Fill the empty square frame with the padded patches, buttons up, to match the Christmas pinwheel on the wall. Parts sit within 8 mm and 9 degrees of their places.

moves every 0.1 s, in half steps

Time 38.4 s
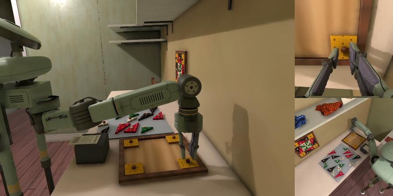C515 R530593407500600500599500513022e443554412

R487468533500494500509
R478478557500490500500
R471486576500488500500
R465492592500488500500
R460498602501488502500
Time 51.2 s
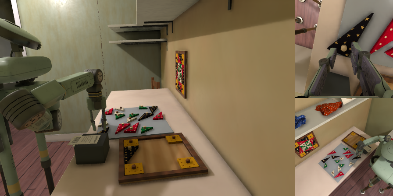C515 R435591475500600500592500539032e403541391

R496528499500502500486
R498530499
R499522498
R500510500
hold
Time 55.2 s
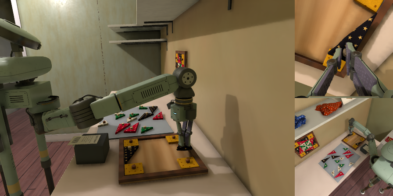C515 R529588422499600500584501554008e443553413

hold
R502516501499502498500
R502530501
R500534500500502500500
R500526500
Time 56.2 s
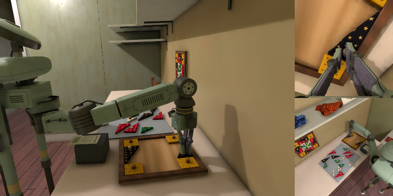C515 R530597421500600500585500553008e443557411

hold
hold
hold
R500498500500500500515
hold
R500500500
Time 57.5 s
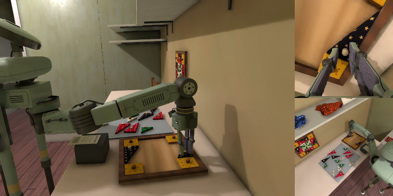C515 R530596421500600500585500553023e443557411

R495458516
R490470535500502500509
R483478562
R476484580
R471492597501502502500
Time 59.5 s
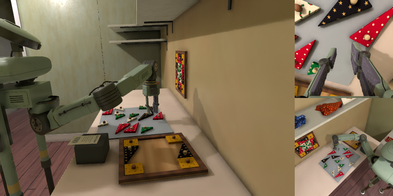C515 R501587517500600499588500547032e457546444

R470506601502502499500
R473508590502502499500
R479514569500502500500
R485516548500502500500
R493512525
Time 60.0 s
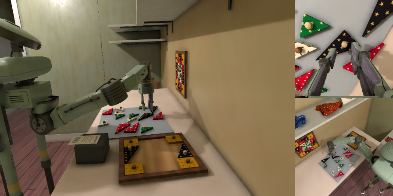C515 R494590541500600499589500546032e461546460

hold
hold
hold
R501516502500504500500
R501530502500508500486
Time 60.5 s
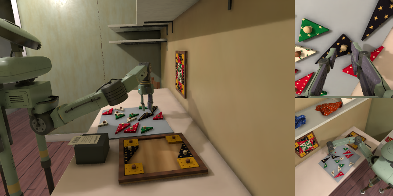C515 R494591542500600500589500545032e461547460

R501532502
R500522500
R500510500
hold
hold
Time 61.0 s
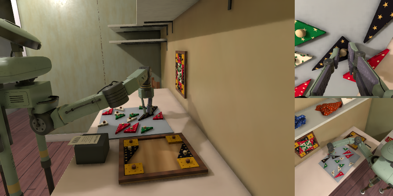C515 R494597543500600500591500542018e462549459

R500500500501500502490
hold
hold
hold
hold
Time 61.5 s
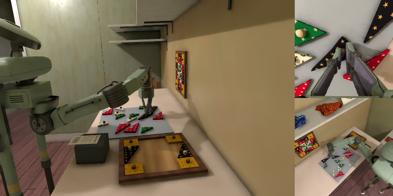C515 R494597543499600500591501542008e462549459

hold
R500474500
R501450496499502498500
R501444483499510498500
R504458465500520500500
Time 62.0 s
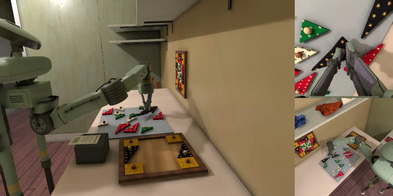C515 R494589541500600500592500539008e460545459

R511470440501528502500
R517480418500532500500
R518490401500534500500
R518498394500534500500
R521500389500536500500
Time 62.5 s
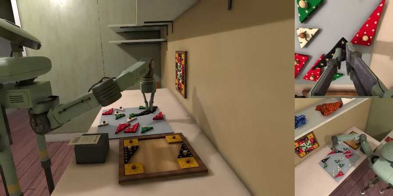C515 R498584519500600500599500512008e455542442

R520500387500536500500
R519500390499534502500
R520502387499534502500
R519500392500534500500
R519500390500534500500
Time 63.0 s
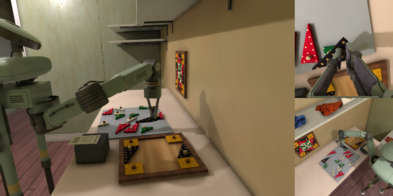C515 R503584492500600500598500482008e445542422

R519500392498534501500
R519504392498534501500
R518506401498534501500
R516510409500534500500
R513516427500536500500
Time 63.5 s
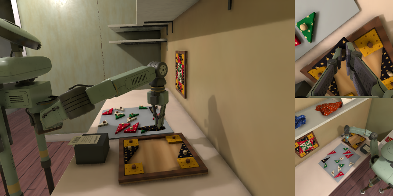C515 R508585462500600501586500449008e436543411

R509518447498534501500
R504512474498520499500
hold
R500500500500500500500
hold
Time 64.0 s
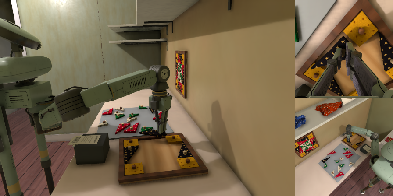C515 R510588455500600500577500436008e434544408

hold
R498514501
R498530501500498500500
R500534500
R501528502
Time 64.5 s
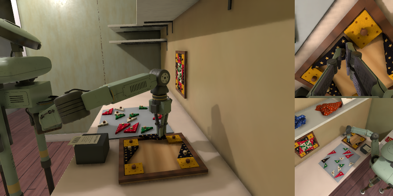C515 R509593455500600500578500437008e434546407

R501520502
R500516500
R501510502
R504506505
R504502505
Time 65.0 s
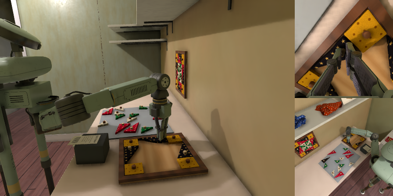C515 R510597455500600500578500437008e435548407

hold
hold
R500500500500500500515
hold
hold
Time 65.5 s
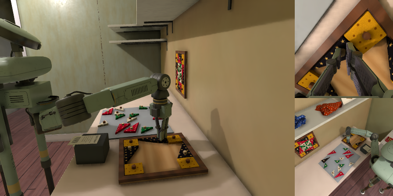C515 R510597456500600500578500437012e435548407

hold
hold
hold
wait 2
R500480500
R499462502500502500500
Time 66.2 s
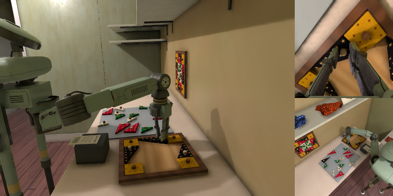C515 R510596456500600500578500437023e435547407

R499458517500512500500
R499466532500522500509
R498476555500532500500
R497486574500538500500
R497494587500538500500e533494540
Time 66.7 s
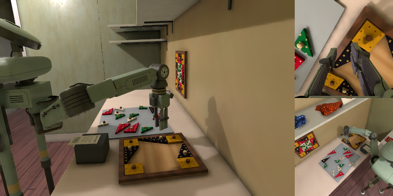C515 R509587467500600500562500421032e438541414

R495498594500538500500e538504543
R495500600500540500500
R495500602500540500500
R497500599500538500500e540508557
R496500597500538500500e540514557
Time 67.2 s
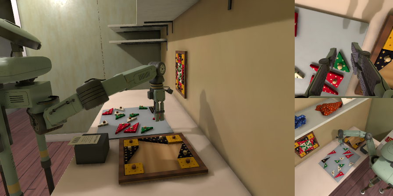C515 R508587493500600499530500405032e448541428

R497502599502540499500e536504564
R495500600500540500500
R495500600500540500500
R496500597501540498500
R497500599501540498500
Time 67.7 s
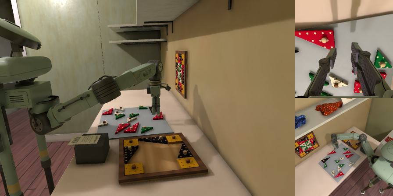C515 R507587520500600500494500400032e455540447

R496500597500538500500
R495500600500538500500
R496500597502538499500
R495498600501540498500
R495500600499540498500
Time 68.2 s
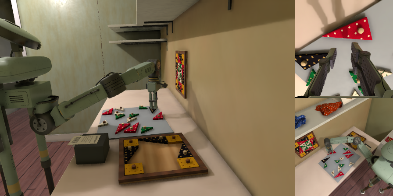C515 R506587546500600500459500409032e458540470

R495500602500538500500
R497504599502538499500
R497508593501540498500
R497510578501540498500
R496514564502538499500
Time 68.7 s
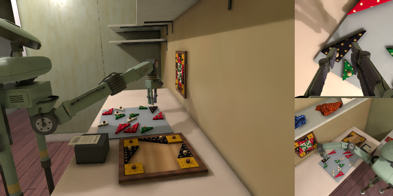C515 R504588571500600500429500430032e455544497

R499516544500536500500
R501512523499522498500
R500504508501508498500
hold
hold
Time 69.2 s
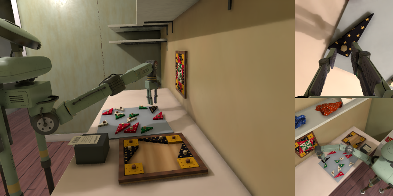C515 R504591577500600500418500443032e454546504

R502516501500502500500
R504530501500504500486
R504532501
R501522502
R500510500
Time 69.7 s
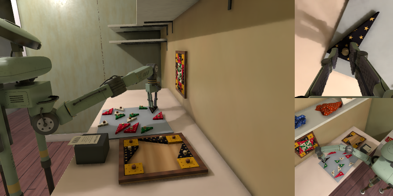C515 R505596577500600500417500445021e455549503

hold
hold
R500500500500500500490
hold
hold
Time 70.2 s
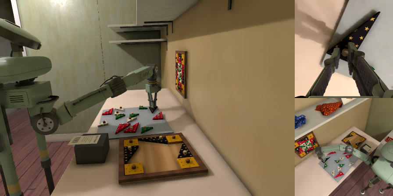C515 R505597577500600500417500445013e455549503

hold
hold
hold
hold
hold
R500474500
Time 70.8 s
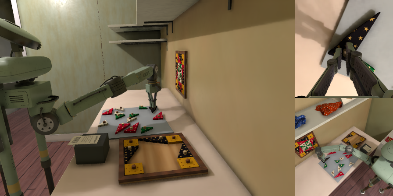C515 R505597577500600500417500445007e455549503

R499450498
R497446484500492500500
R497458463500484500500
R497470436500478500500
R496480418500476500500
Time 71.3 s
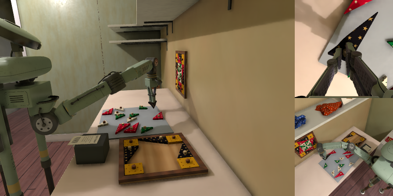C515 R504585567501600500424501435007e455542496

R495490401498474501500
R495498389499474502500e516490380
R494500385501474502500e513504377
R496502384501474502500e504504382
R495500387499474502500e492500392
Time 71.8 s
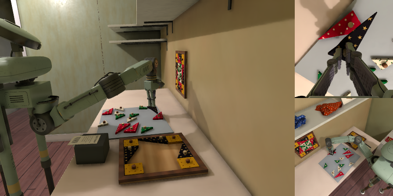C515 R503584538501600501442501419007e458539464

R495500387498474501500
R495500387498474501500
R494500385499474502500
R494500385501474502500
R497502386501474502500
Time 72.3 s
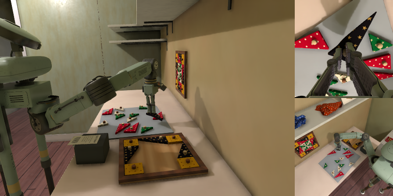C515 R502584508501600501463501407007e452539437

R495502387499474502500
R494500385498474501500
R494498385498474501500
R495500389498474501500
R495502387498474501500
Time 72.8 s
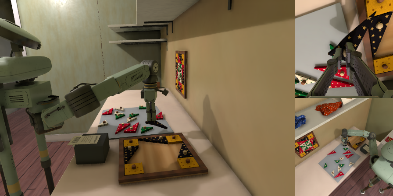C515 R500584477501600500487500401007e440543415

R495500387500474500500
R495500387501474502500e450512446
R495500387499474502500
R494500385498474501500
R495500387500474500500
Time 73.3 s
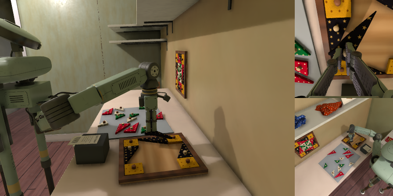C515 R499584450500600500508500400007e427547400

R495500389500474500500
R495500389498474501500
R495502387498474501500e459504475
R493504389498474501500
R493506395498474501500e464494484
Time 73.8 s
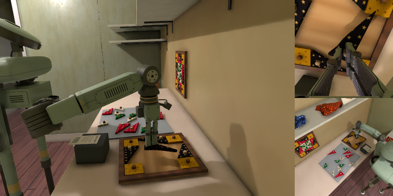C515 R497585417500600501534501406007e416550392

R495510407499474498500e469488488
R497514428499474498500e478498490
R499518450498476501500
R500514473498484501500
R500504492
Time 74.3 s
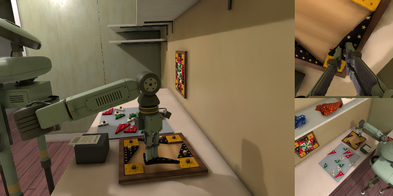C515 R497588402500600500551500414007e411551390

hold
hold
R500514500500506500500
R499530498500510500500
R499534498
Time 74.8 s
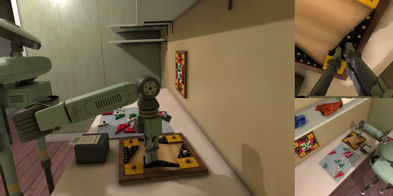C515 R497592402500600500547500412007e410552389

R500528500
R501520502
R500516500
R497510497
R496506495
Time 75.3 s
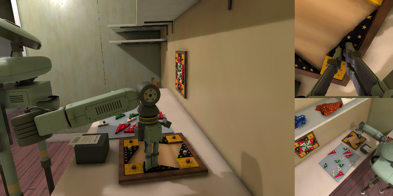C515 R497596402500600500547500412007e410555388

hold
R499500498
hold
hold
R500500500500500500515
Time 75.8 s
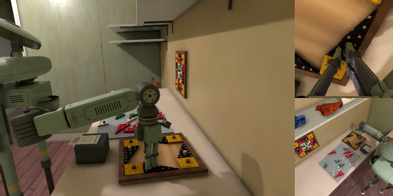C515 R496597401500600500547500412007e409555388

hold
hold
hold
hold
hold
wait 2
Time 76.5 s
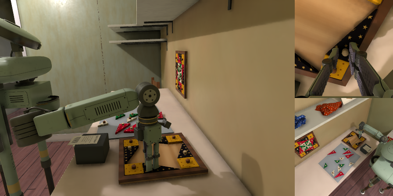C515 R496597402500600500547500412022e409555388

R500480500
R499462502
R494458514500496500500
R489468533500490500509
R481478554500488500500
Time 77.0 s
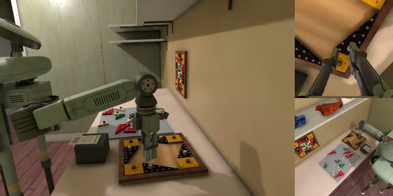C515 R495589406500600500551500414024e409551389

R474486573500486500500
R470494587500484500500
R468498595500484500500
R467500598500484500500
R466500600502484501500
